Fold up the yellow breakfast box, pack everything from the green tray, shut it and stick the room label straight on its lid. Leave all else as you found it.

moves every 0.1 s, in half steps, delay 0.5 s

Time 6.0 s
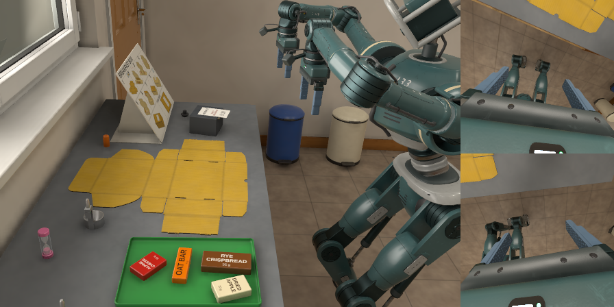C528 R554624652501600500486500599110e615583693 L562620558500600500485500599110e578578486

hold
R500494500 L500494500
R500480500e500482500 L500480500e500482500
R500464500e500464500 L500464500e500464500
R500454500e500454500 L500454500e500454500
R500452500e500452500 L500452500e501454502
R500456500e500456500 L500456500e500456500
R500466500e501464502 L500466500e499462498
R500484500e501480502 L500484500e499478498
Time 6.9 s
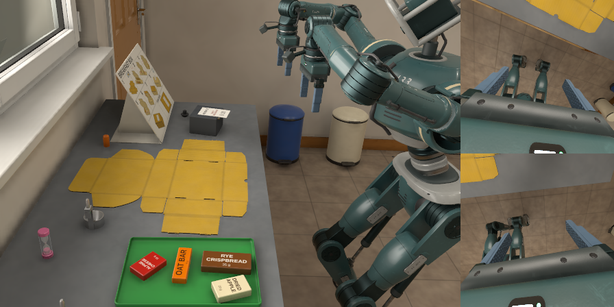C528 R554622652501600500485500599110e615581693 L562618558500600500485500599110e578576486

hold
hold
hold
hold
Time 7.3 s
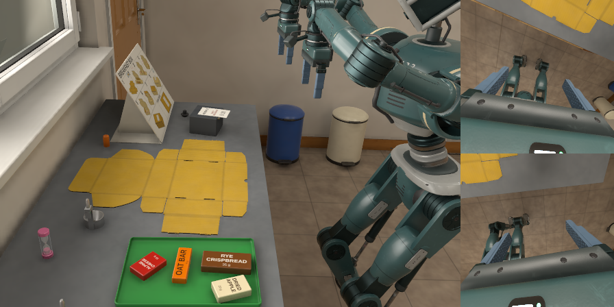C528 R554611652501600500486500599110e615571693 L562607558500600500486500599110e578566486

R502502485485514500497 L510508514509492494497
R501506466467528501492 L520518530521480484492
R497504449448544498500 L527524545530468473500
R492500434434556493495 L528524557538460465495
R485492428428562488500 L525518562541454460500
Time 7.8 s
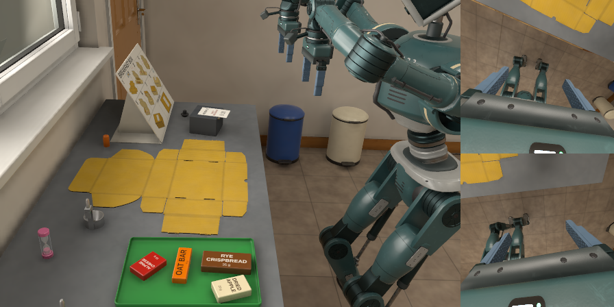C528 R554610652501600500486500599110e615569693 L562606558500600500485500599110e578563486

R476484428427560482494 L519508561540452458494
R469476432427558476500 L507498558540450458500
R462470436428556470495e498584484 L496490553540450456495
R454466444429554465500e504568484 L481482546537448453500
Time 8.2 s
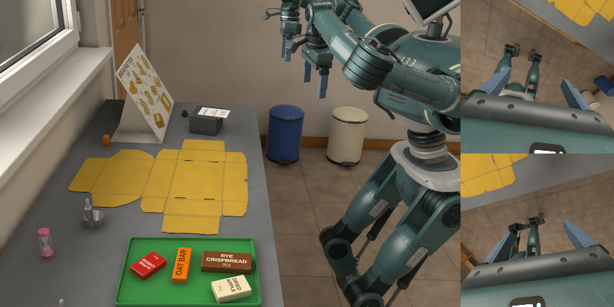C528 R554610645499597478505522597102e616578696 L566609564510599514471489595102e577569484

R445466451427550462494e502558483 L470476541536448451494
R437466457428546457500e498548484 L456470535536448449500
R432468464429542453494e494538485 L442466524535448447495
R426472470428538449500 L429462513537446444500
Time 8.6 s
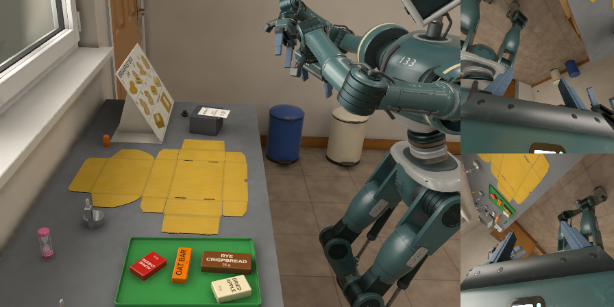C528 R551608632490577437544560567091e613607696 L570612576526586545439478576091e575582479

R420480474429536445495 L418462504537446444494
R415488475430532442500 L406464490536448443500
R411494478432528440493 L395466479536448441494
R406502482433526437500 L385472465537448438500
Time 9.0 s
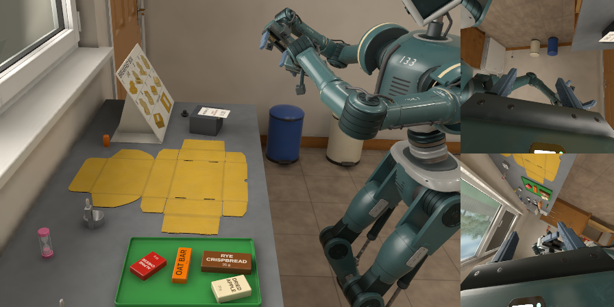C528 R538600619474535410580560500080e613619692 L564607587526555580407492536080e576593475

R406512482433522435494 L380478454539448438493
R405522480434520433500 L374486439541448437500
R403532479436520432494 L371494427541450437495
R407540479441520433500 L374506416541450437500
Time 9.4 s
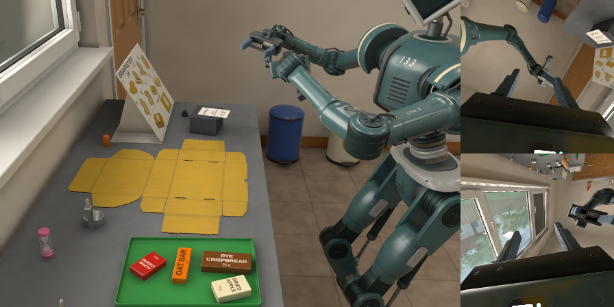C528 R521595613456500410589511456069e609625688 L546599588506522597404529500069e579603470

R413546478443518435495 L380516408541450437494
R418550481445518436500 L388526400543452439500
R423558482447520436493 L393536396544452440494
R430564486450522437500 L402548392543452443500
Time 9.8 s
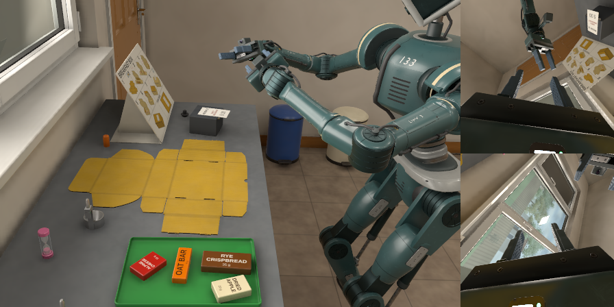C528 R500597608438484423570445454056e599627683 L520594578472498596434573482056e582608467

R436568486452522436494 L413556387545452442493
R444572486454524436500 L427568383546450442500
R451572486454528436494 L437576382546448442494
R460576488456534435500 L452586383548448441500
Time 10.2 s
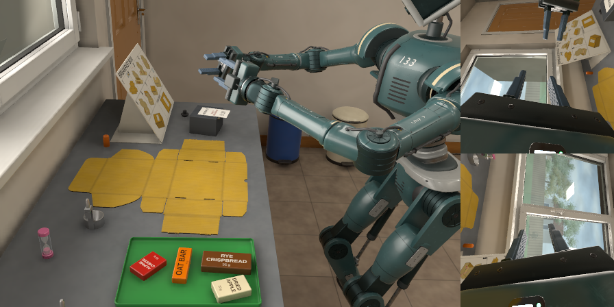C528 R483605603423487437533408479045e585618679 L496596560440492580475596491045e584608465

R471576491456538437493 L467594387548446441493
R482578496456542437500e467476453 L485600390548444441500
R494578500458546437493 L502602400548442441493
R505574505461550438500 L519604410548440441500
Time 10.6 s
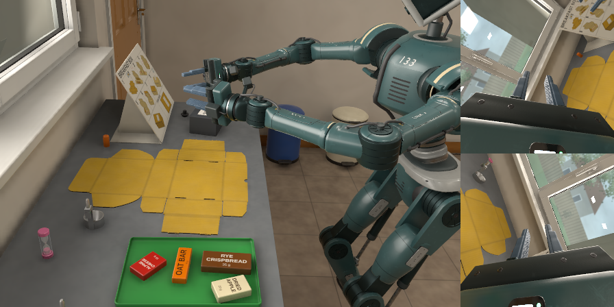C528 R466620598412509453479404520032e573609671 L474609533412504547520594529032e584603463

R521574507462556438495 L537604422548440441496
R535570513465562439500 L554598440548440441500
R545566515468562442495e487506468 L563586456545440444495
R543552515477552452500 L558562476533452454500
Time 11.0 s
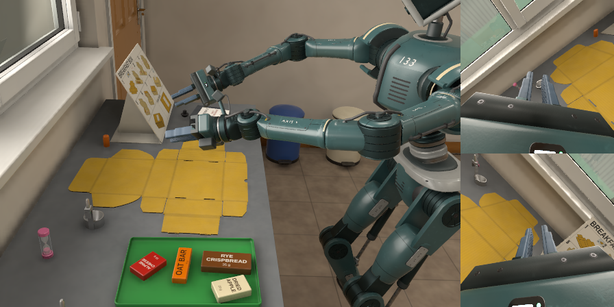C528 R459637596413539469451436559019e564603660 L467629507407533516534562571018e583598464

R537534513484538465500 L545540492522468467500
R522516506491520482500 L525518500512484482500
R507504502 L508506500
hold
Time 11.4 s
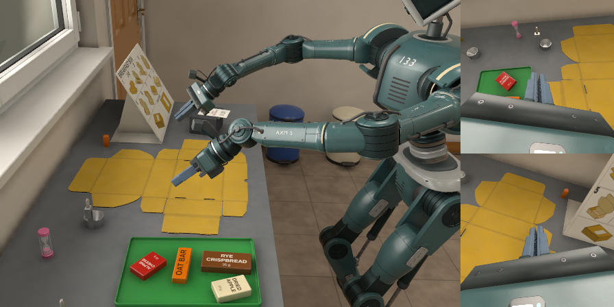C528 R463653598430570487463480591003e560604651 L474651490427569496512519597004e582599465

R499500502502500499500
hold
R500500500
E502501
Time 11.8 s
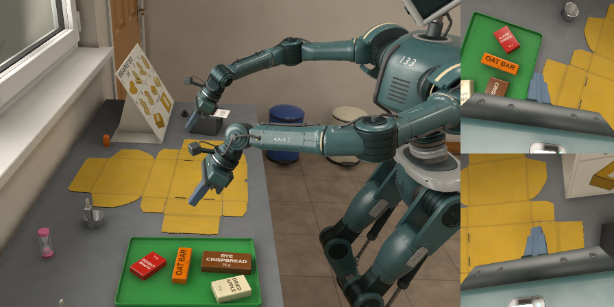C528 R470661600449586494488500599000e558604648 L484661487448585494488500599000e582601466

E519505
E547512
E573519
E584522
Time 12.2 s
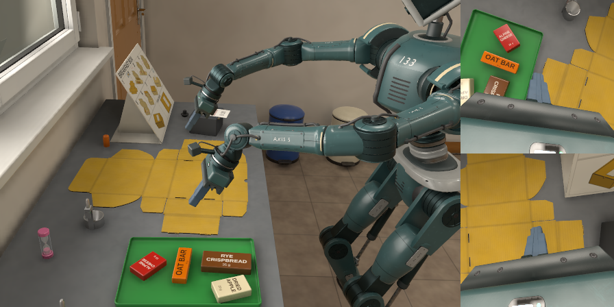C528 R470661600449586494488500599000e558604648 L484661487449586494488500599000e582601466

E571518
hold
hold
hold
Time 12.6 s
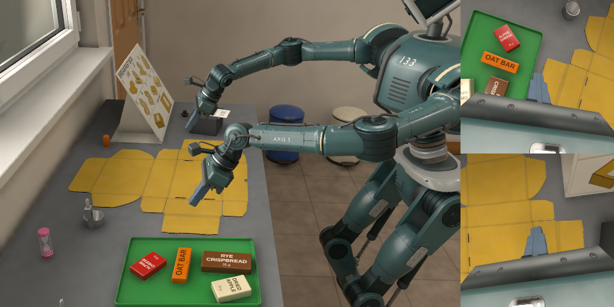C528 R470661600449586494488500599000e558604648 L484661487449586494489500599000e582601466

hold
hold
hold
hold
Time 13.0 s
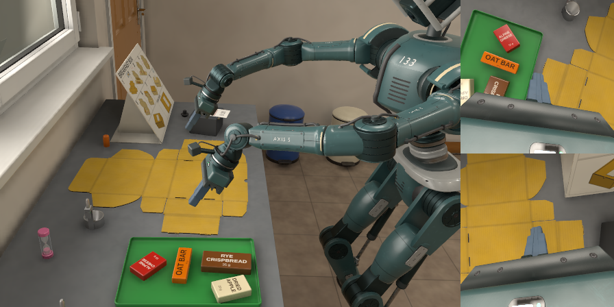C528 R470661600449586494488500599000e558604648 L484661487449586494489500599000e582601466

B503500497
B514500485
B529499470
B540498459
B540498459
B529499470
hold
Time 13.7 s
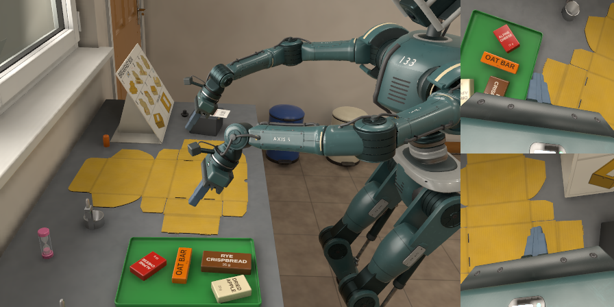C528 R470661601449586494488500599000e558604648 L484661487449586494489500599000e581601466

hold
hold
hold
L498502502
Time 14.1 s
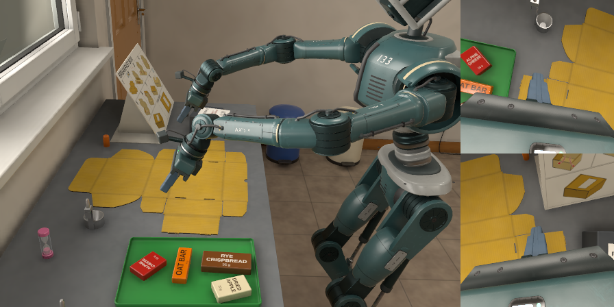C528 R459662619449586500499500600000e553604656 L460662504449586500500500600000e556601473

hold
hold
hold
R500508500 L500508500
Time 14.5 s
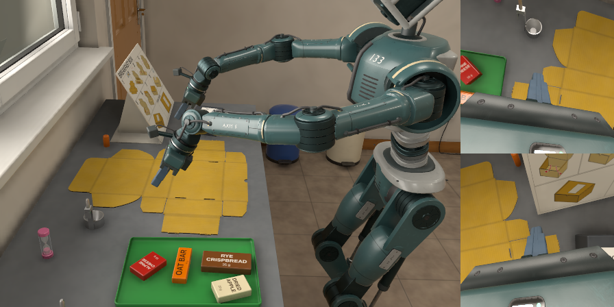C528 R459661622448586501501500600000e552604658 L457661508448586501501500600000e551601474

R498540498 L498542498
R496576496 L494580498
R496596496 L492600498
R496592496 L494598498
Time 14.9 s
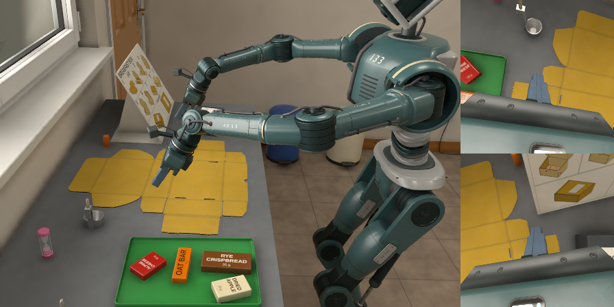C528 R458661622449586501501500600000e552604658 L457661508448586501502500600000e552601474

R498570496 L498576498
R500548498 L498552498
R502524500 L500526500
R500508500
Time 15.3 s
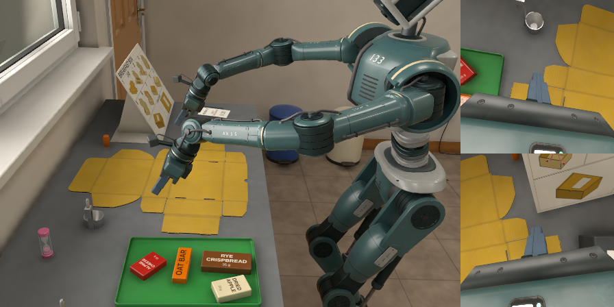C528 R458669622449586501501500600000e551609656 L456670507448586501501500600000e551606476

hold
hold
hold
R500500500 L500502500
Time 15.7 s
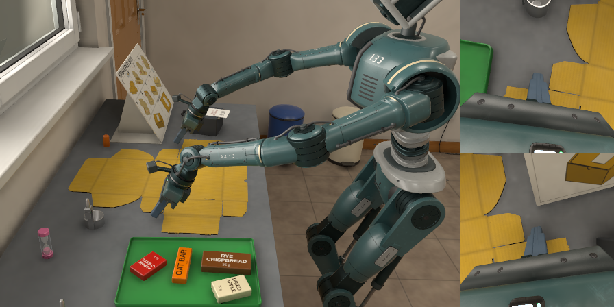C528 R457686621449586501501500600000e551617650 L456687507448586501502500600000e551615483

R500502500
R500504500 L500504500
R502504500 L500504500
R508504500 L508504500
R516504500 L516504500
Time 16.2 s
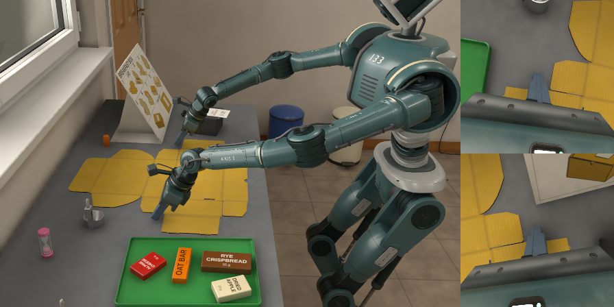C528 R457687621449586501501500600000e551617650 L456688507448586501502500600000e551616483

R522504500 L524504498
R530506500 L532506498
R550506498 L552506498
R568504499 L572506497
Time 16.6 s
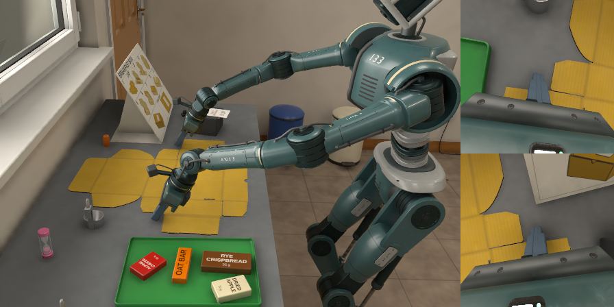C528 R457687621449586501501500600000e551618649 L456688507448586501502500600000e551616484

R578504499 L584506497500498498500
R578504499 L586506497
R576504499498498498500 L584506497
R576504499 L582506497
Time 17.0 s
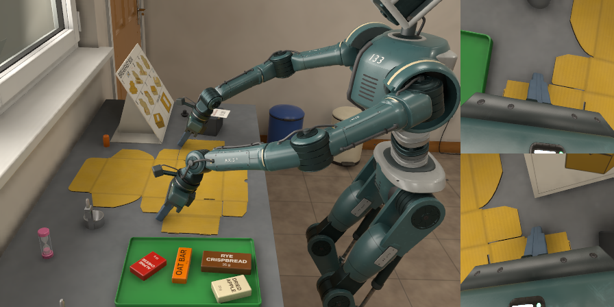C528 R462687621448585501501500600000e553618654 L460688507448585501502500600000e553615478

R576502497 L584504497500498496500
R576502497 L584504497
R574504497 L582504497
R570504499500498500500 L578506497
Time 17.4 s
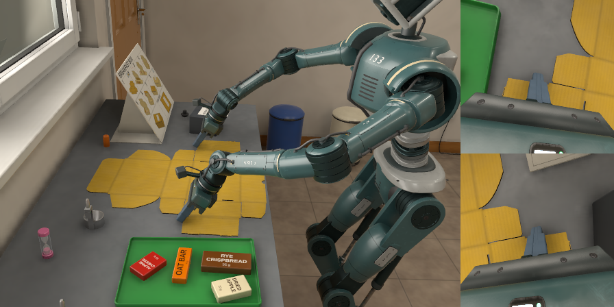C528 R477687621448585501501500600000e561618666 L476689507447585500501500600000e561614464

R556504499 L560504499500498496500
R536504498 L540504498
R516504500 L520504500
R506504500
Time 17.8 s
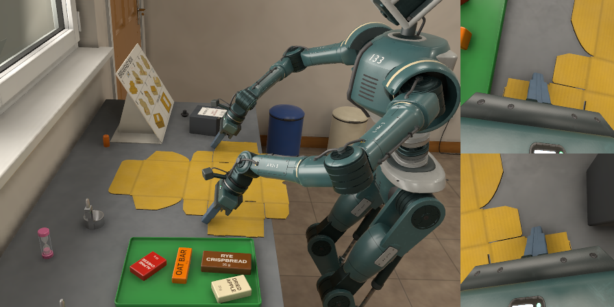C528 R493687620448586500500500600000e568618675 L493689506447585500500500600000e569614454

hold
L502504500
R498500498500500498510 L504500502500502498500
R498478494500500496507 L510476508498510496500
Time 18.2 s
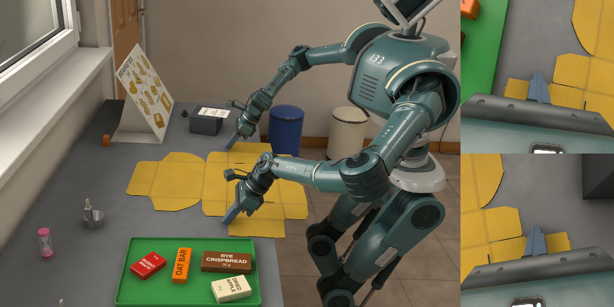C528 R505687620447585499499500600000e574618679 L505689506448585500499500600000e575615449

R496456482500500494519 L522454520494524494500
R504460462500500490500 L556460545488550490500
R519484444500500484534 L591486565482572484500e496474496
R525498436500500480500 L605496571480580482500e488480504
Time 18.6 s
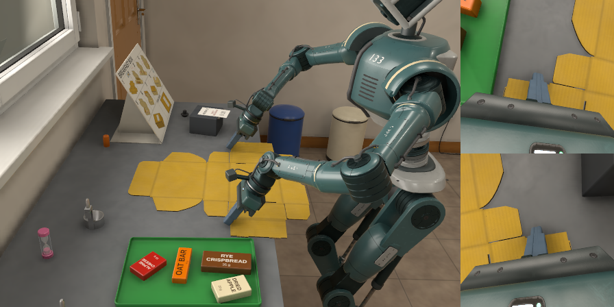C528 R506687620448585499500500600000e574618680 L506689506448585499499500600000e576615449

R525500432500500480540e454504452 L609498571478584482500e478482514
R525500432500500480535 L611500571478584482500e466486524
R527500432500500480540 L611500567478582482500
R527500432500502480532 L619506561474576488500
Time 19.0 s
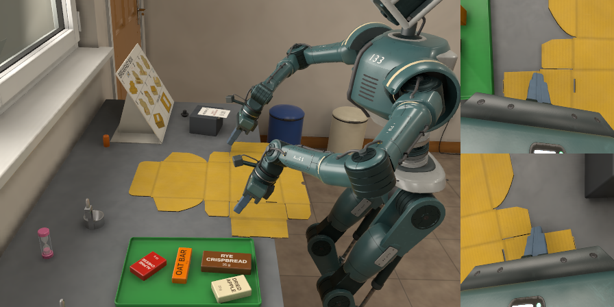C528 R507681614454589499499500600001e571616678 L516682513455589507526506596000e576611447

R527500432500502480539 L628512553470570498500
R525500432500500480500 L630518545470564504500e437534591
R525500434500500480535 L618526537470556510500e439546609
R525504436500500480500 L566540525480532520500e463556592
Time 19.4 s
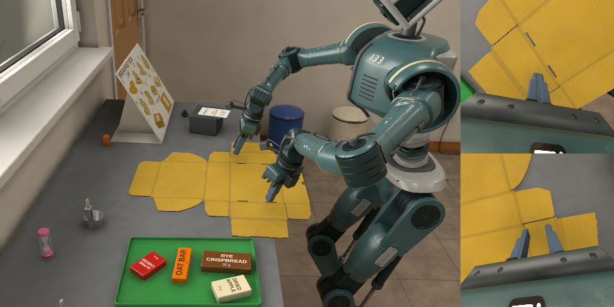C528 R513681599468595499499500600037e562617668 L539682528474596514578512561000e572607449

R523510444500500482500 L512550514494510528500e491554556
R516528464 L482546504500500528500
R506542484 L474532502500500522500
R502540496 L482506504500500512500
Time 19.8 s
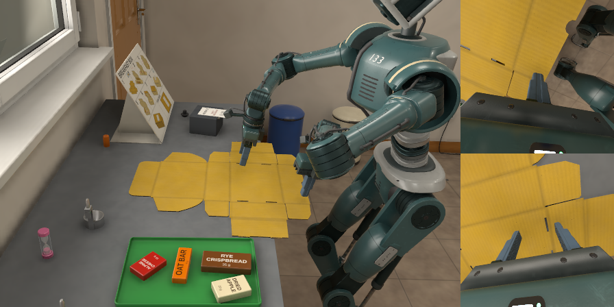C528 R518681584483599500500500600073e555620656 L567685539480598504598519510000e560611464

R500528500 L490484502
R500520502 L494470500502500498500
R500520502 L490462500502500494500
L482456500500500492500
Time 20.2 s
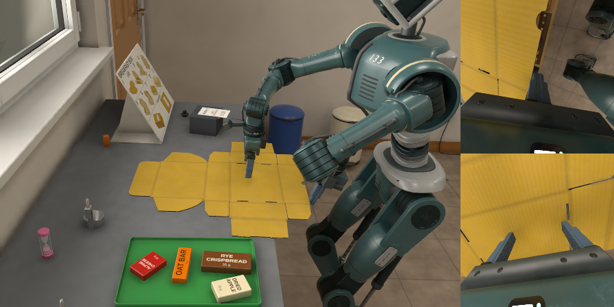C528 R523685574493600500500500600095e552623645 L570694542462593500593538500000e555622478

L474450502500500492500
L462448502504502490500
L452452504508502490500
L440462503516504494500e514444452
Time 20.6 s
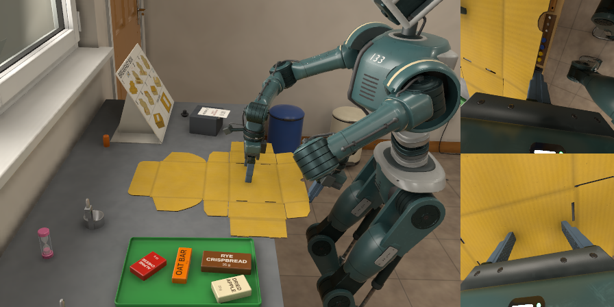C528 R522688574492600498500502600094e553625645 L568690542460592500592540500000e555621478

L432476503522506498500e527456442
L432490503524506500500
L438500505524508500500
L442508507522508500500
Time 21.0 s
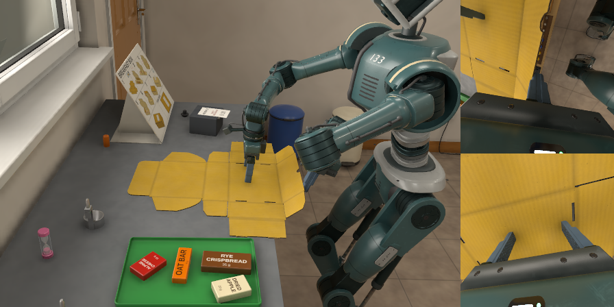C528 R522688574492600498500502600094e553625645 L563680542467594501594533500000e554613474

L444514507522506500500
L452520508516504500500
L460522506508502502500
L470520504504502502500
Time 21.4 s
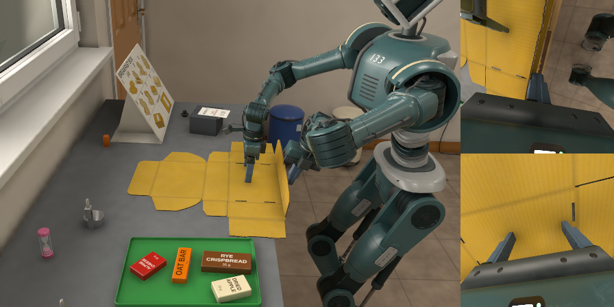C528 R522688574492600498500502600094e553625645 L552676542470594515595531500000e559604462

L476516504
L478512504
hold
L494498502
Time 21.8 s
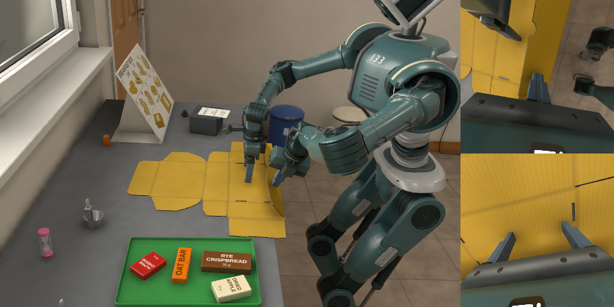C528 R522688574492600498500502600094e553625645 L541680543471591529595530500000e564604457

L512484500500498502500
L532462494492496500500
L546446484488492498510
L536436458512476486509e550462444
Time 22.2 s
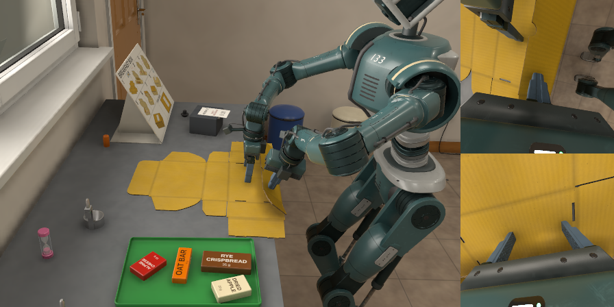C528 R522688574492600498500502600094e553625645 L539681543471591530595530499000e564605457

R506514504 L515436434540460472517
R520492502 L477446434556454467500
R540470502504498502500 L440456447560454465518
R568466503502500508500e502490520 L408462459560456465500e562512469
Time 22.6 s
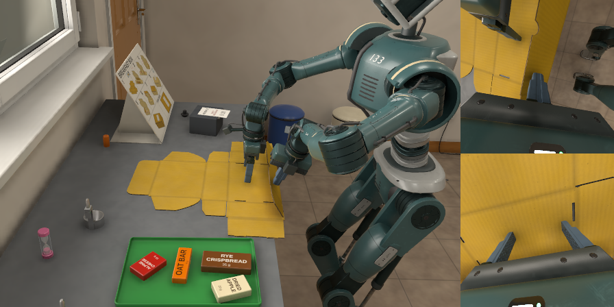C528 R522688574492600498501502600094e553625645 L544676543470592526595531500000e564604457

R594484503502500510500e508500520 L390468463560456465514e528532490
R580512501502500508500 L386474463560458465500
R548532500500500508500 L384472463560458465514
R522530500500500520500 L382472463560456465500
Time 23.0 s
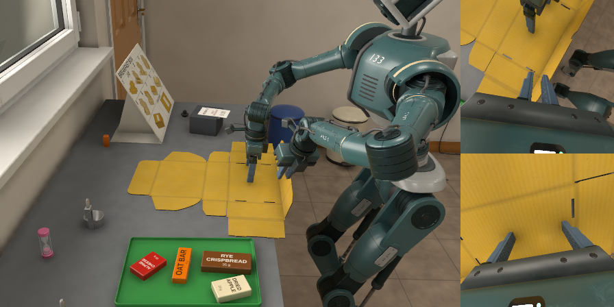C528 R525687574493600499500501600095e553625645 L544664530479587545594506533021e582597441

R506518500500500538500 L380472461560456465512
R500512498502498546500 L384482467556460467500e464564536
R500514500502498544500 L386500477548466470500e458578550
R498512500500500540500 L392538499528478482500e443586573
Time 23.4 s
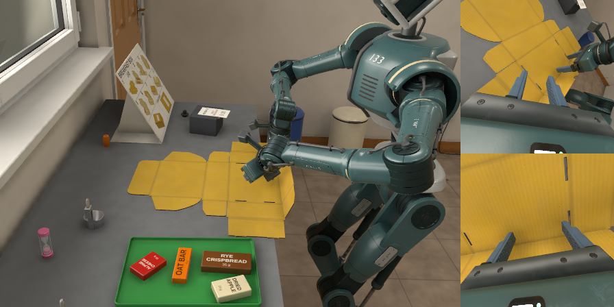C528 R541685574486599500500500600095e555625649 L520657521480565573575462554044e590601437

R498510500502500534500 L402566521510492494500e431580597
R498508500502498520500 L440556523502498498500e449550576
hold
R500502500502500500500
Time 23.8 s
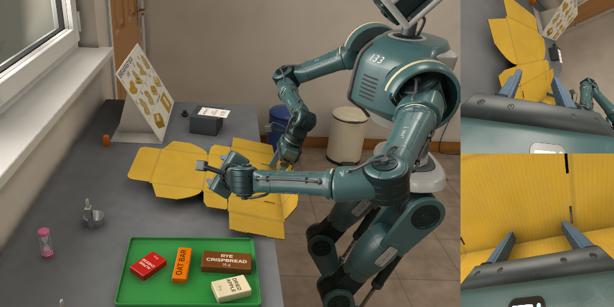C528 R543688574463593500500500600094e557630649 L498652514469539587548428550060e583612443

hold
hold
hold
L490508532500502500492
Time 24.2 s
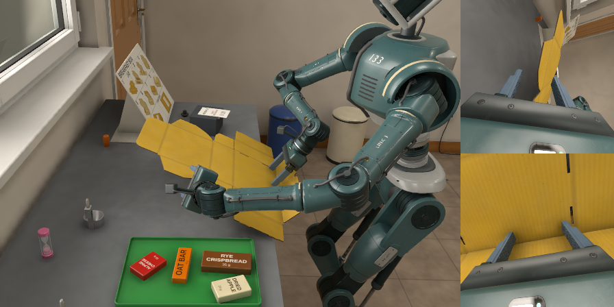C528 R543690574442581499500501600095e558634647 L478662516464530588536417543060e571627459

L479514560500504500482
L477516566
L482514550500500500489
L488512532500500500500
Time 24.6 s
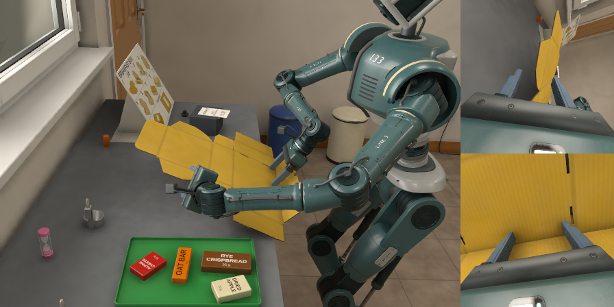C528 R543690574441581499500501600094e558634647 L478662516464531588537418544060e571627460

L492508518500500500464
L496504508
hold
hold
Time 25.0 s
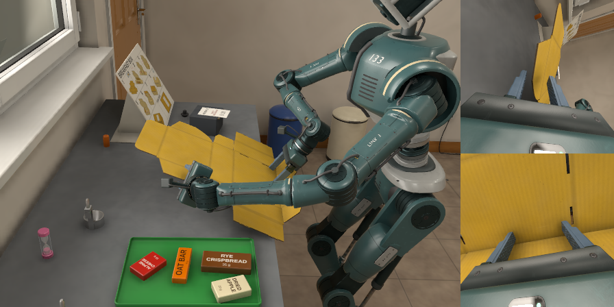C528 R543690574442581499500501600094e558634647 L475665527465530589537418543038e566629467

L500502500
R496506502
R494504502504502494500
R482486502504502474500 L500502496496502506500
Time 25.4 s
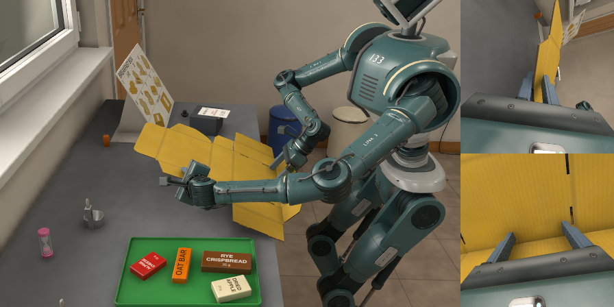C528 R543690574442581499500501600094e558634647 L473666531465530589537418543015e564630471

R466466502504504454500 L502502494496502510500
R448458500502504452500e474450508 L506500494498502510500
R436462499500502460500e476452500 L506498496500502510500
R426478501498502472500e482466494 L506498498498500512500
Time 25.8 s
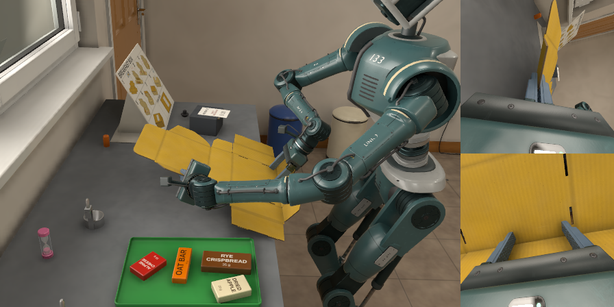C528 R543690574441581499500502600094e558633647 L473666531465530589536417542002e564631471

R428496501498502480500 L506500498498500510500
R452522502500500486500 L506500496500500510500
R478540500500500492500 L506500496500500512500
R494542500 L506500496498500512500
